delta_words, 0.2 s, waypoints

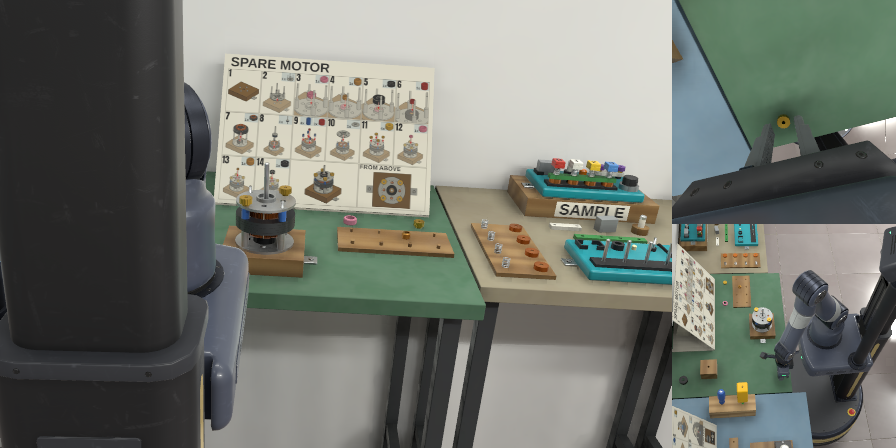R -353 454 940, 0 100 1, 100 0 2, 31. Base. Camera 491, 3 38 92, 100 -7 0

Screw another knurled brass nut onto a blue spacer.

R down 5 B500500500
